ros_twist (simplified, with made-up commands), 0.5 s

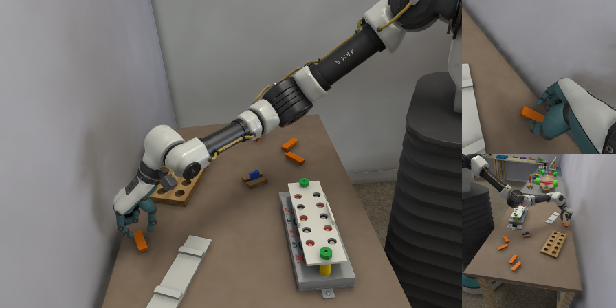R 467 -665 60, 0 0 -100, 75 -66 0, 19, tips 15 24 124, 15 70 125, 6 44 74, -10 40 66, -21 39 59. Base. Camera 891 -121 667, -71 -45 -55, -47 88 -10

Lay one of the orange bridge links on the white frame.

twist: {linear: {x: -0.004, y: -0.019, z: -0.021}, angular: {x: 0.00, y: 0.01, z: 0.06}}
gripper: {position: 0.019}
thumb: {thumb_x: 0.000, thumb_y: 0.000, thumb_z: 0.000}
index: {index_x: 0.000, index_y: 0.000, index_z: 0.000}
middle: {middle_x: 0.000, middle_y: 0.000, middle_z: 0.000}
ring: {ring_x: 0.000, ring_y: 0.000, ring_z: 0.000}
little: {little_x: 0.000, little_y: 0.000, little_z: 0.000}
cmd_vel: {linear: {x: 0.000, y: 0.000}, angular: {z: 0.000}}
